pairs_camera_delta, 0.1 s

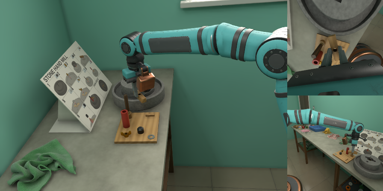R -18 -11 1235, 10 86 51, 90 -30 32, 21. Camera 736, -10 -85 -51

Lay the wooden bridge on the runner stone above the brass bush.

position x=-12 y=-72 z=+47 rotation rx=+2.3 ry=+16.2 rz=+9.8 grip=-21
